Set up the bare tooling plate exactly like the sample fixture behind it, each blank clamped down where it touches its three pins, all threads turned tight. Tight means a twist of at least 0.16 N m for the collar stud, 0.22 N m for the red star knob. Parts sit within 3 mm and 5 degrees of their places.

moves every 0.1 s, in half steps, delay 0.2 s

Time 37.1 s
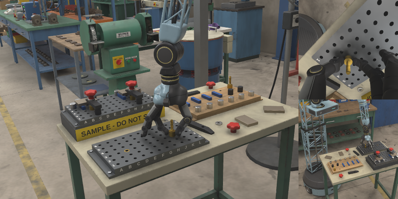C521 R511632518500600500406500535019t500478675i530595676m500520677r470595676e545454506

R500500500500608500500
R500500500500610500500
R500498500500610500500
R500498500500608500500
R500500500502606500500
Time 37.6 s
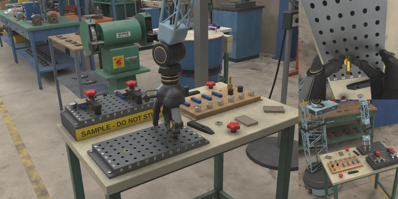C521 R511633518500600500479500598019t500478675i530595676m500520677r470595676e544455495

R500500500502602500500
R500498500500598500500
R500498500500596500500e501520448
R500500500500594500500
R500500500500592500500
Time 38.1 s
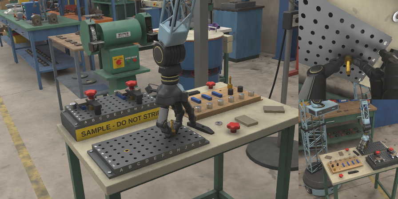C521 R511633518500600500568500573019t500478675i530595676m500520677r470595676e543459481

R500500500500590500500e502522456
R500498500500590500500e505522444
R500498500502574500500e504524452
R500500500502542500500
hold
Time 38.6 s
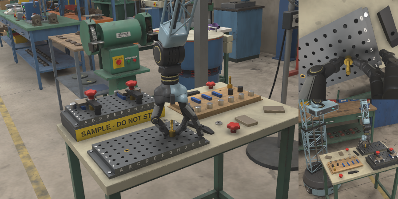C521 R511633518500600500600500498019t500478675i530595676m500520677r470595676e543465468

hold
Rt500509497m500486496
Rt500504499m500494499
Rt500499500m500501500
hold
